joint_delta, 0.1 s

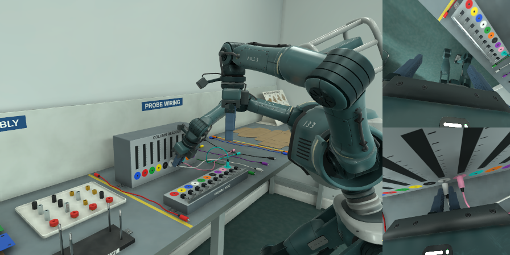R joints 106 14 -114 82 -106 77 -79, 596 -93 53, 49 -27 -83, -48 -88 0, 13. L joints 151 44 -119 105 134 -98 53, 362 206 278, 0 0 -100, 0 -100 0, 110. Torso joints 257. Base. Camera 328 935 450, 19 -96 -22, -98 -20 1

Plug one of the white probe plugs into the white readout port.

R494502498473496488476487 L498498500497500501499500 B500500500
